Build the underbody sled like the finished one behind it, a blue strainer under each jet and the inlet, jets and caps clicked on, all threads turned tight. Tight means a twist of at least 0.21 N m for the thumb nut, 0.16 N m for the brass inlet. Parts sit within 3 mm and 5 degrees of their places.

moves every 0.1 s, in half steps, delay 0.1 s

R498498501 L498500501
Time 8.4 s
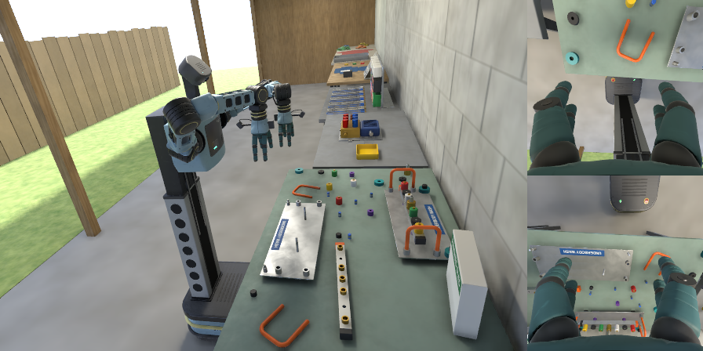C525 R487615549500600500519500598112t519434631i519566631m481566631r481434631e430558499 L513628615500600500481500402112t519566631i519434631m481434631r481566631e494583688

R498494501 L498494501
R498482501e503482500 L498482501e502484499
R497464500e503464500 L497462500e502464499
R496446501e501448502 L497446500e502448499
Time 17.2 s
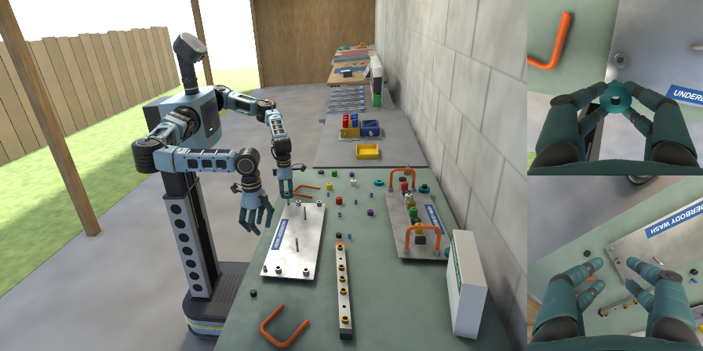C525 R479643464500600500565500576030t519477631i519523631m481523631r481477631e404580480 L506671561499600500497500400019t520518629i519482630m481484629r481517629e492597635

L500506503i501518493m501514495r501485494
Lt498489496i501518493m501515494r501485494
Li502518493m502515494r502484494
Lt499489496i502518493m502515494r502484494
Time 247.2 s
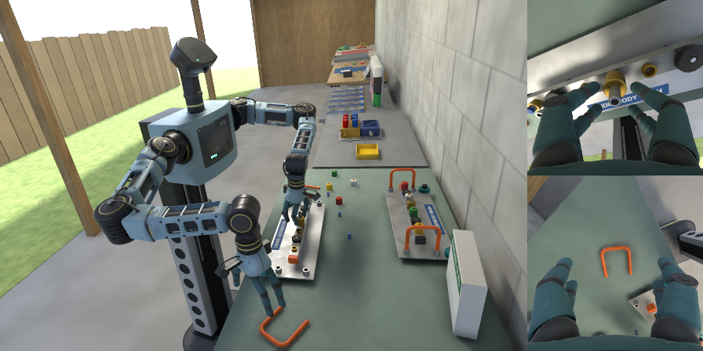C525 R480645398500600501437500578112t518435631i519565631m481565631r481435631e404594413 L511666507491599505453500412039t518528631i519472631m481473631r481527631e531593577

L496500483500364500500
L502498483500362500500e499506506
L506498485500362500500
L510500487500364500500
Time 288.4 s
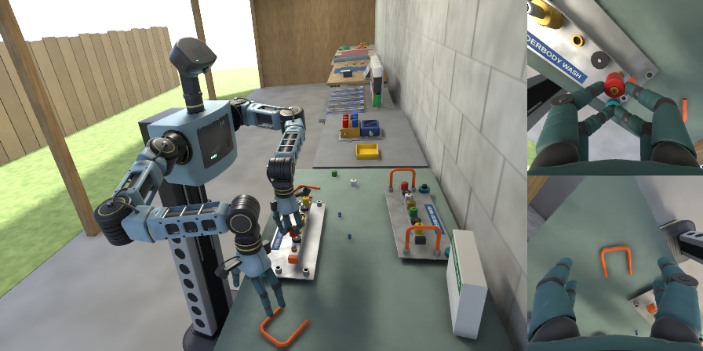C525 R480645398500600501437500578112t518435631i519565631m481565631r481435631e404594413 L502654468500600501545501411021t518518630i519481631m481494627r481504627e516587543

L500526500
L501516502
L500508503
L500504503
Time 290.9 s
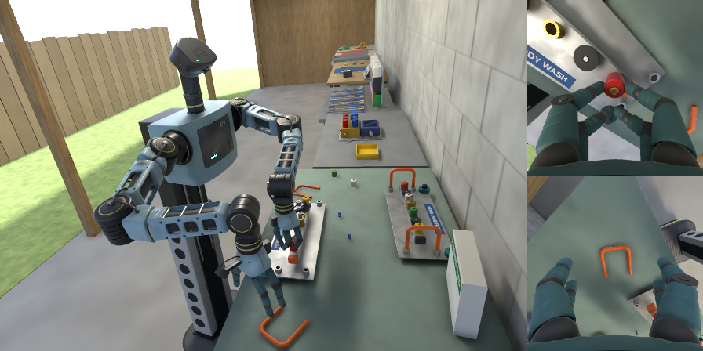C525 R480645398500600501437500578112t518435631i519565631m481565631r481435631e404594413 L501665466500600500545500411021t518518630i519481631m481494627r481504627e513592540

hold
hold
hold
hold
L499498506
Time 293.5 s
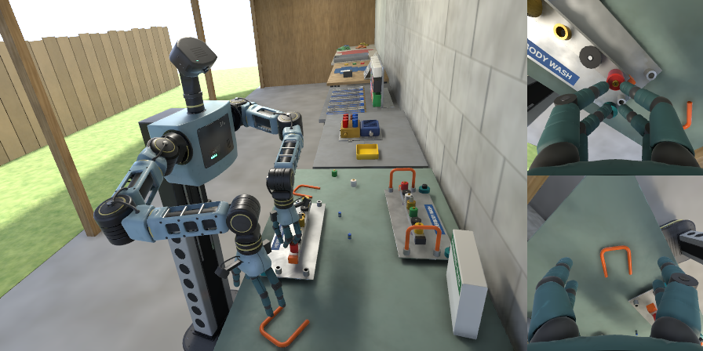C525 R480645398500600501437500578112t518435631i519565631m481565631r481435631e404594413 L501661467500600500545500411012t518513631i519485631m481489631r481512631e514590541

L498520504t500495500i500505500m500505500r500495500
L498524501t500495500i500505500m500504500r500495500
L498526504t500499500i500501500m500501500r500498500
L498532504t500495497i500509496m500508496r500492496
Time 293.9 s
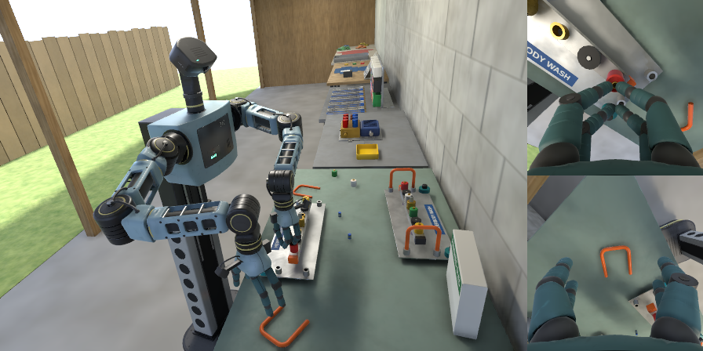C525 R480645398500600500437500578112t518435631i519565631m481565631r481435631e404594413 L501663467501600500545500411003t518508631i519489631m481493631r481507631e514591541

L499532506
hold
Lt500495499
hold
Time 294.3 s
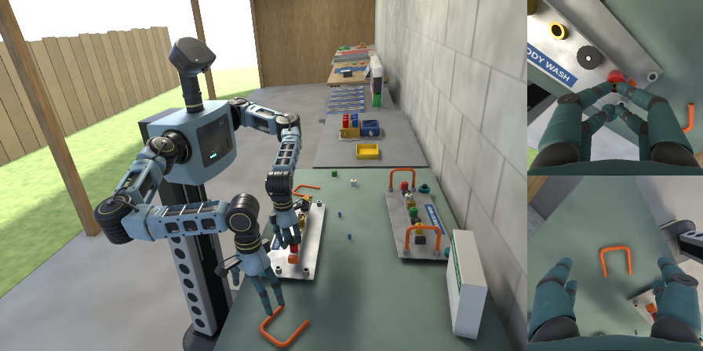C525 R479645398501600500437500577112t518435631i519565631m481565631r481435631e405594413 L501663467502600500545499411003t519508629i519489630m481494631r481506631e513591540

hold
L501510504
L506494508r500494497
L533480525t500499500i500505499m500502498r500498498
L568470545500502503500t500506501i500497500m500493500r500506500
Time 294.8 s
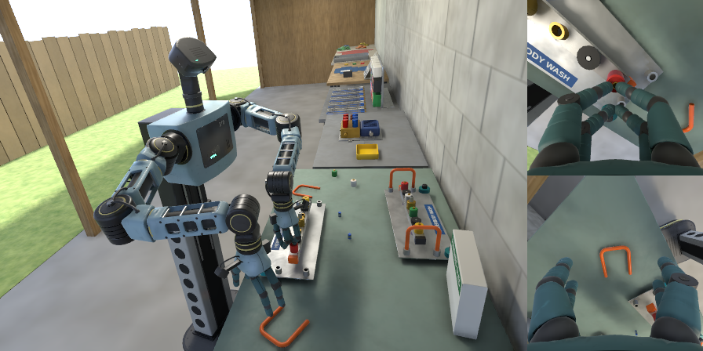C525 R480646398500600501437500578112t518435631i519565631m481565631r481435631e405594413 L501663467501600500545500411002t518508630i519489630m481494631r481506631e513591540

L601480567t500512502i500489502m500488501r500512501
L621502579498504501500t500511501m500488501
L634520585i500493501
L638528584500504500500
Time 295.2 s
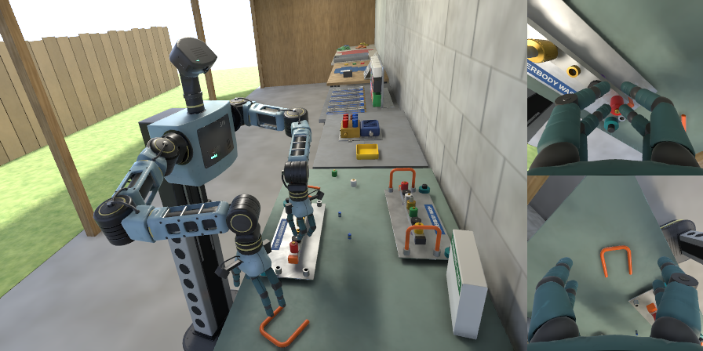C525 R480645398500600500437500578112t518435631i519565631m481565631r481435631e404594413 L516660476500600500544500410016t518517631i519484631m481485631r481516631e522589551

L635528580
L630528577502504499500
L614526570
L592524559
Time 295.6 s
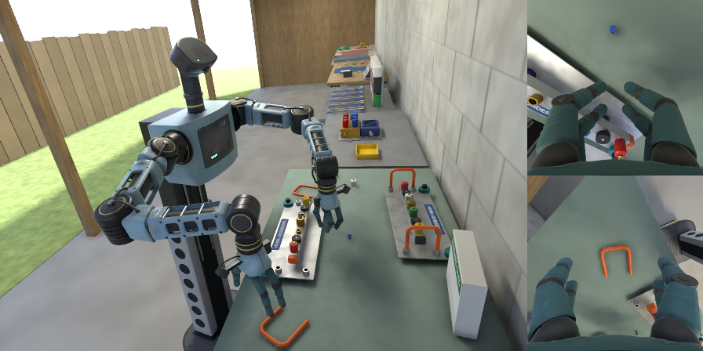C525 R480645398500600501437500578112t518435631i519565631m481565631r481435631e404594413 L540665489499600500542500409022t518519631i519481631m481481631r481519632e528591563

L558524540
L531526522
L509522508
L501516504
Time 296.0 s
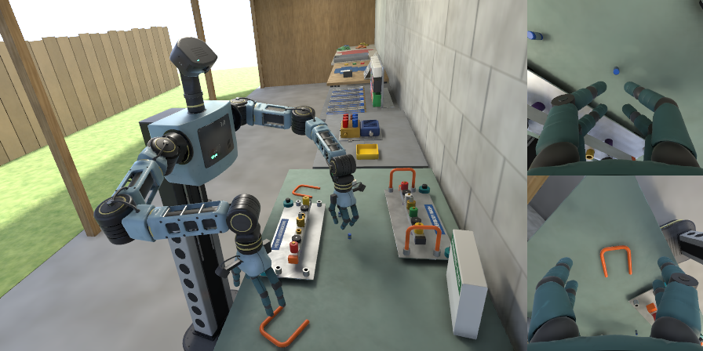C525 R480645398500600500437500578112t518435631i519565631m481565631r481435631e404594413 L553670497500600500542500409022t518519631i519481631m481481631r481519632e528593566

hold
L498506504
hold
hold
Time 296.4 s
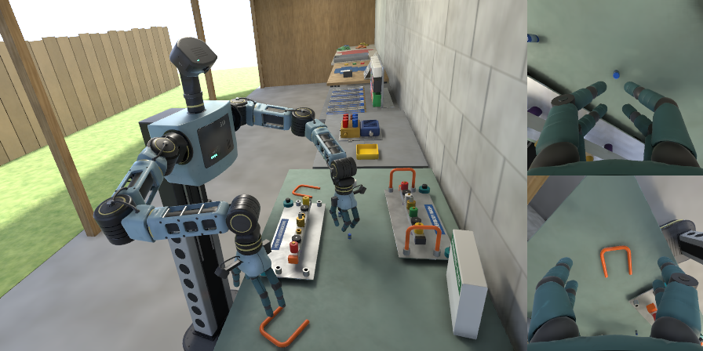C525 R480645398500600501437500578112t518435631i519565631m481565631r481435631e404594413 L553672497500600500542500409022t518519631i519481631m481481631r481519632e528594566

hold
L498498501
hold
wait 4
L500514503
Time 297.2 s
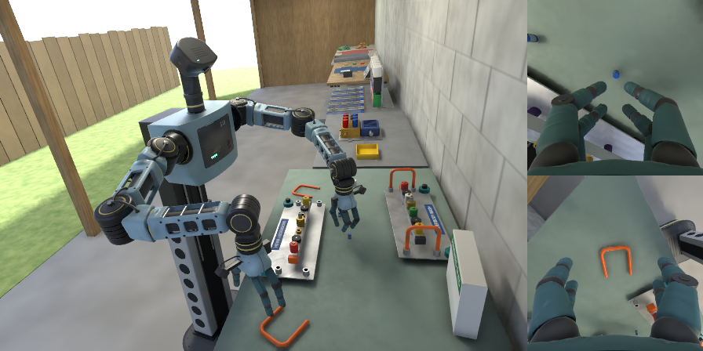C525 R480645398500600501437500578112t518435631i519565631m481565631r481435631e404594413 L553672497500600500542500409022t518519631i519481631m481481631r481519632e528595566

L500530503
L500546503
L500552503
L498548504
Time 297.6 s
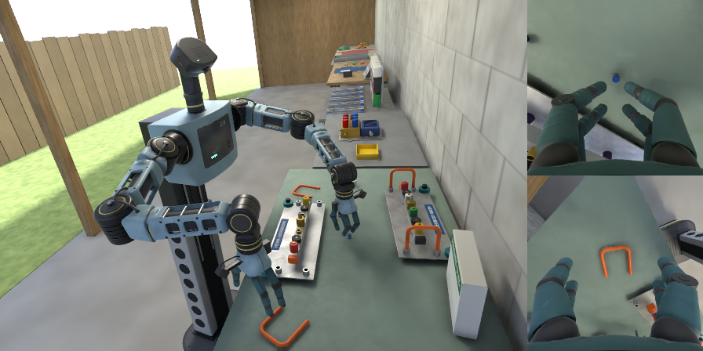C525 R480645398500600500437500578112t518435631i519565631m481565631r481435631e404594413 L553678497500600501542501409022t518519631i519481631m481481631r481519632e527597565

L498536504t500495500i500506500m500506500r500494500
L498520504
L500508503t500495500i500506500m500506500r500494500
Lt500495500i500506500m500506500r500494500
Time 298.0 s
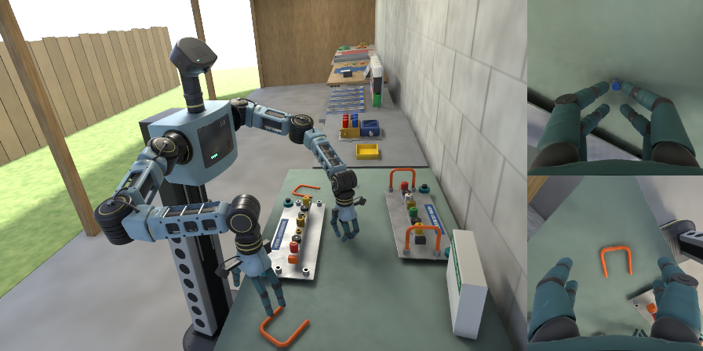C525 R480645398500600500437500578112t518435631i519565631m481565631r481435631e404594413 L553684497500600500542500409013t518515631i519486631m481485631r481514632e525601563

Lt500495500i500506500m500506500r500494500
Lt501500500i500501500m500506500r500494500
L497498503498502501500t500501499m500506499r500494499
Lt500495498i500507497m500504498r500495498
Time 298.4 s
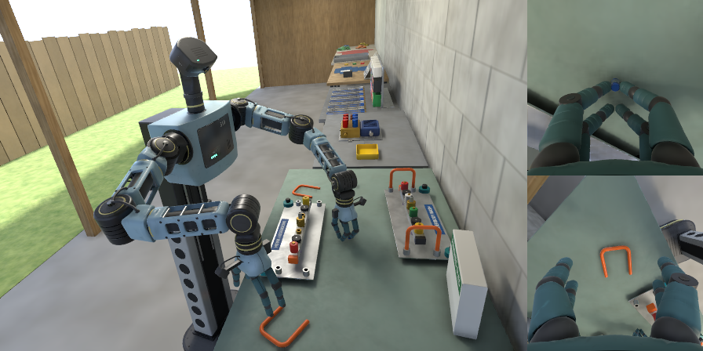C525 R480645398500600501437500578112t518435631i519565631m481565631r481435631e404594413 L554684497500600500542500409010t519513632i519487632m481492631r481508632e525601563

Lt500489496i500516493m500511494r500488494
Lt500484494i500523489m500519489r500481489
L500496503t500484493i500525487m500520488r500480488
L497482503
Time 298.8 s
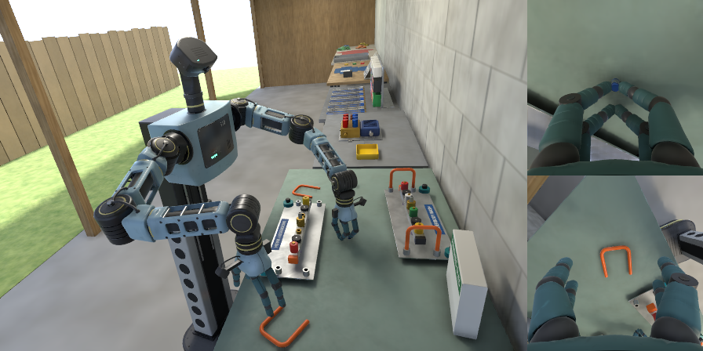C525 R480645398500600501437500578112t518435631i519565631m481565631r481435631e404594413 L553684497500600500541500409006t519511631i519489631m481494630r481505630e525601563

L488462502m500519489
L452442498500504500500
L412430494500510500500
L376428490500514500500
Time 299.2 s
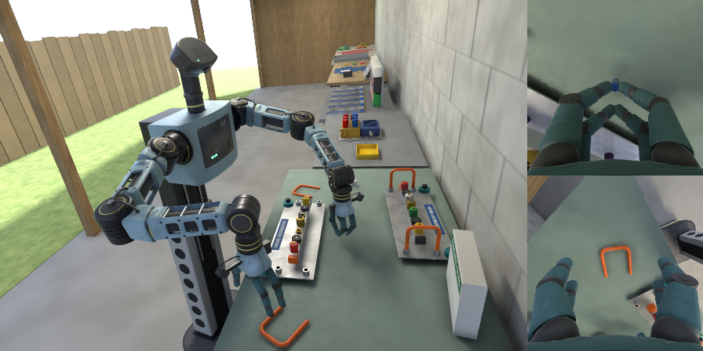C525 R480645398500600501437500578112t518435631i519565631m481565631r481435631e404594413 L549677496500600500540500408006t519511631i519489631m481494630r481505630e527598565

L356428488500514500500
L348432487501516502500e504458492
L348434487501516502500
L365446489501514502500
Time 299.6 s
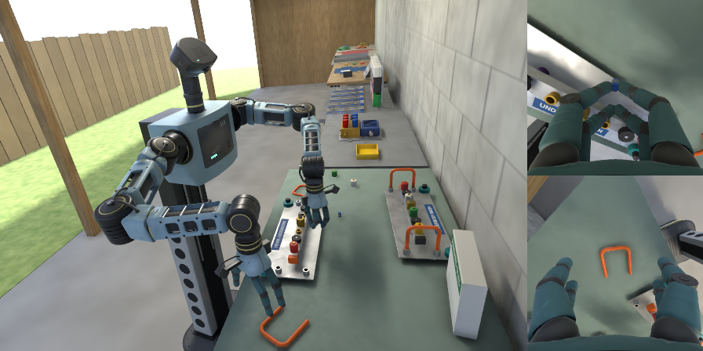C525 R480645398500600501437500578112t518435631i519565631m481565631r481435631e404594413 L525665494501600499532499405006t519511631i519489631m481494630r481505630e529590568

L388462493501512502500
L428488497
L462510500
L486520501
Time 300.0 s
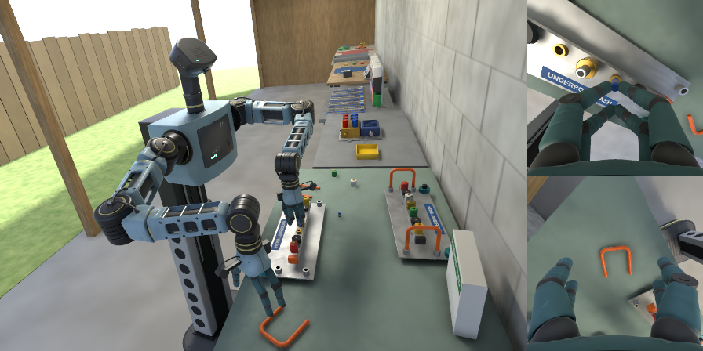C525 R480645398500600501437500578112t518435631i519565631m481565631r481435631e404594413 L508660492501600500526500403006t519511631i519489631m481494630r481505630e529586564

L496518501
L498510501
hold
L498502504
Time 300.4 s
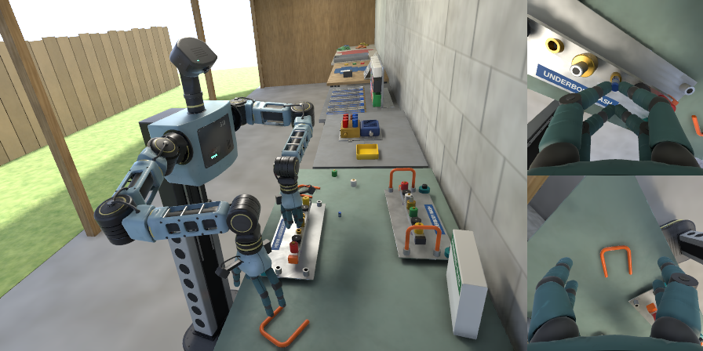C525 R480645398500600501437500578112t518435631i519565631m481565631r481435631e404594413 L507663492500600500526500403006t519511631i519489631m481494630r481505630e528588563

hold
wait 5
L498504501
L498510501
L498514501
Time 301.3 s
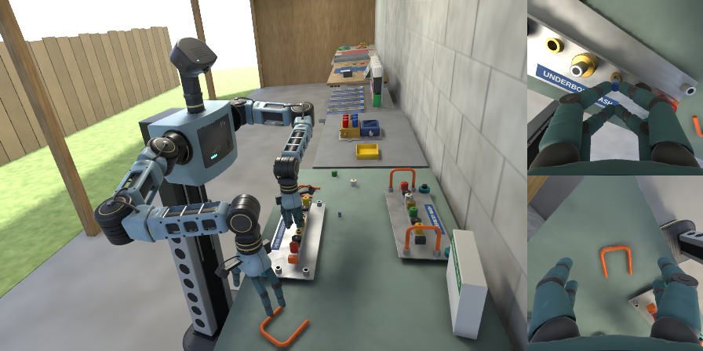C525 R480645398500600501437500578112t518435631i519565631m481565631r481435631e404594413 L507663492500600500526500403006t519511631i519489631m481494630r481505630e528588563

L500514503
L500512503
L500510503
hold
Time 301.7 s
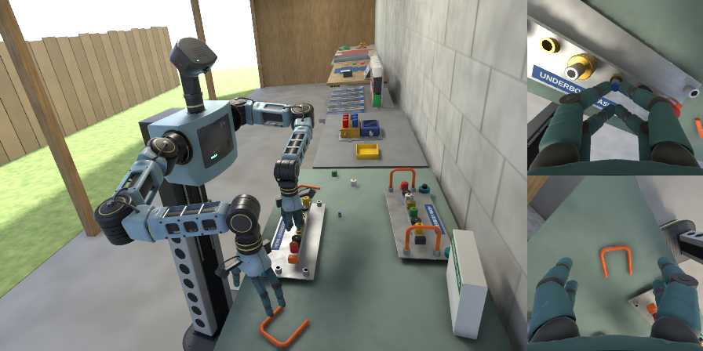C525 R480645398500600501437500578112t518435631i519565631m481565631r481435631e404594413 L507666492500600500526500403006t519511631i519489631m481494630r481505630e528589563

hold
hold
L500504503
L500508503t500489496i501519491m500515493r500485492
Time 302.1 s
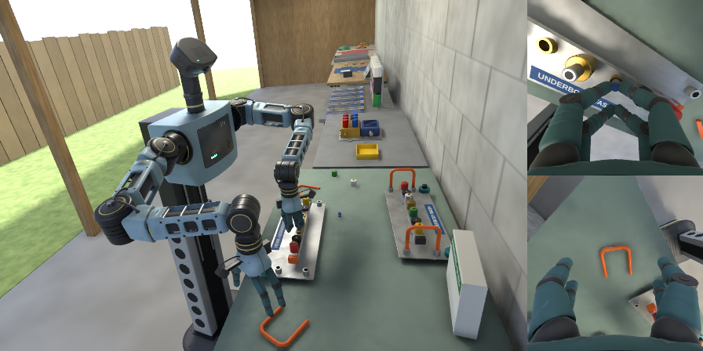C525 R480645398500600501437500578112t518435631i519565631m481565631r481435631e404594413 L507667492500600500525500403006t519511631i519489631m481494630r481505630e528590563

Lt500496499i500507498m500505498r500495498
Lt500501500i500499500m500499500r500501500
Lt500503500i500497500m500497500r500503500
Lt500505499i500495499m500495499r500505499
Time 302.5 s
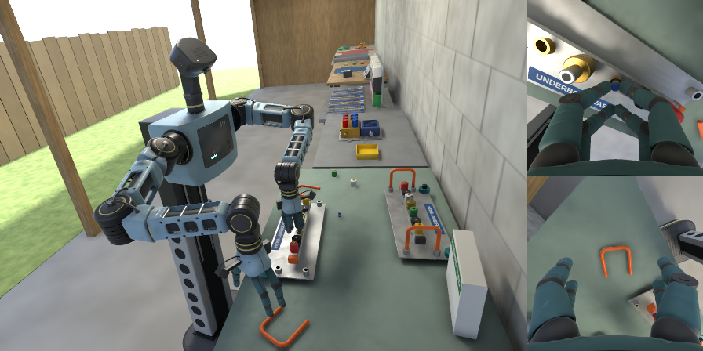C525 R480645398500600501437500578112t518435631i519565631m481565631r481435631e404594413 L507668492500600500525500403008t519512631i519488632m481493630r481506631e528590563

Lt500507500i500494499m500492500r500509500
Lt500503500i500496499m500492500r500509500
L498484501m500494501r500507501
L500462503
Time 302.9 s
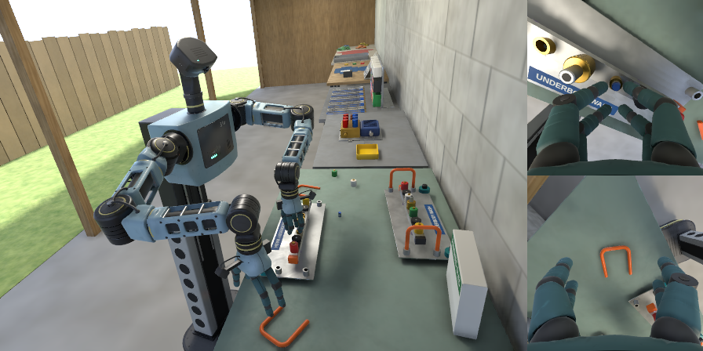C525 R480645398500600501437500578112t518435631i519565631m481565631r481435631e404594413 L507668492500600500525500403020t519518631i519482631m481486630r481514630e528590563

L504424507
L514398517t500501500i500499500m500497500r500502500
L544416547500504500500r500502500
L574454579500506500500
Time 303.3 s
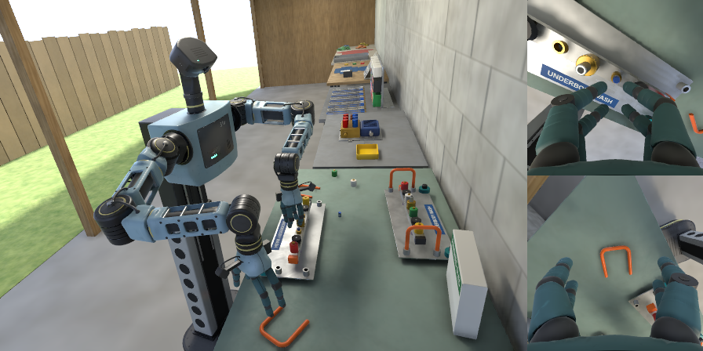C525 R480645398500600501437500578112t518435631i519565631m481565631r481435631e404594413 L508657493500600500526500403020t519518631i519482631m481483631r481517631e529585565

L598502601501508502500
L608532610501506502500
L610550612501506502500
L608554610500508500500
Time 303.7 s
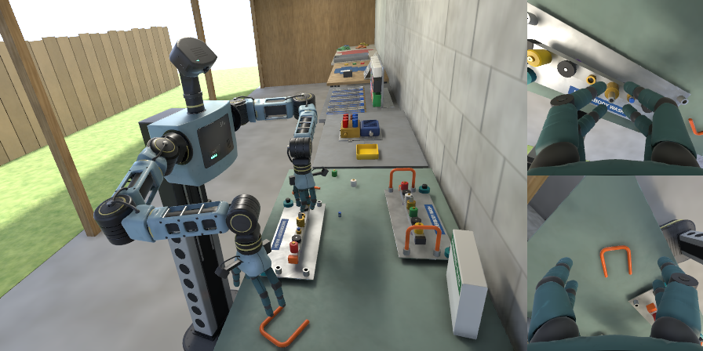C525 R480645398500600501437500578112t518435631i519565631m481565631r481435631e404594413 L523654507500600500522500402021t519519631i519481631m481481631r481519631e532583582

L604554609502508499500e493510586
L600550604500508497500
L587546591
L572542576500504497500
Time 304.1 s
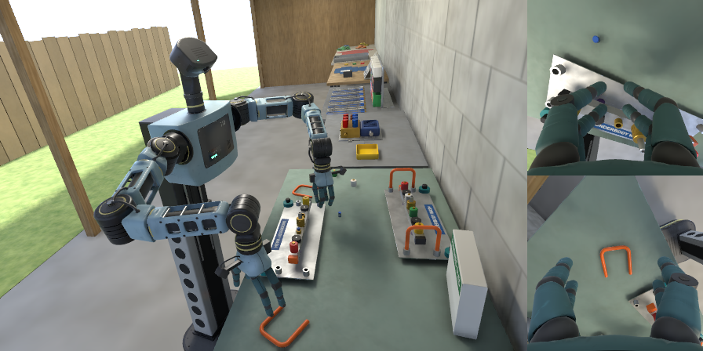C525 R480645398500600501437500578112t518435631i519565631m481565631r481435631e404594413 L542663525499600500517500402021t519519631i519481631m481481631r481519631e532586598

L545536549
L523530525
L508522509
L500516503500500500500
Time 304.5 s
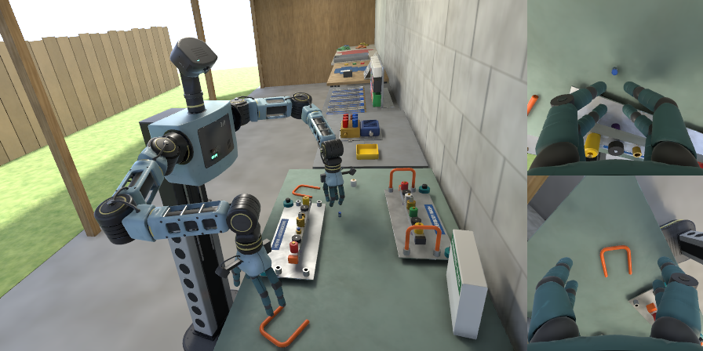C525 R480645398500600500437500578112t518435631i519565631m481565631r481435631e404594413 L552670535500600500515500401021t519519631i519481631m481481631r481519631e530588604

L498510501
hold
hold
hold
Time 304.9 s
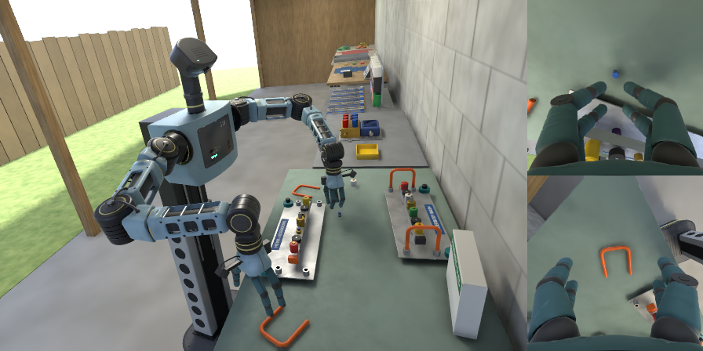C525 R480645398500600500437500578112t518435631i519565631m481565631r481435631e404594413 L552672535500600500515500401021t519519631i519481631m481481631r481519631e530589604

hold
hold
L498500501
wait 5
L498514501
L500530503
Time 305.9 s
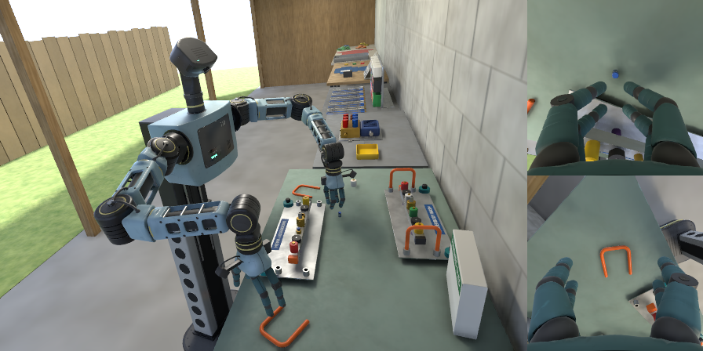C525 R480645398500600500437500578112t518435631i519565631m481565631r481435631e404594413 L552673535500600500515500401021t519519631i519481631m481481631r481519631e530589604

L500546503
L501552502
L500546503
L498536501t500496500i500504500m500504500r500495500
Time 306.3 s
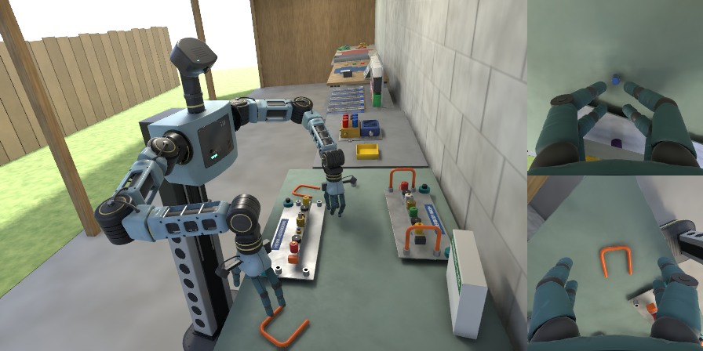C525 R480645398500600500437500578112t518435631i519565631m481565631r481435631e404594413 L552680535500600500516500401021t519519631i519481631m481481631r481519631e530592602

L498520501
Lt500496500i500504500m500504500r500495500
Lt500496500i500504500m500504500r500495500
Lt500496500i500504500m500504500r500495500
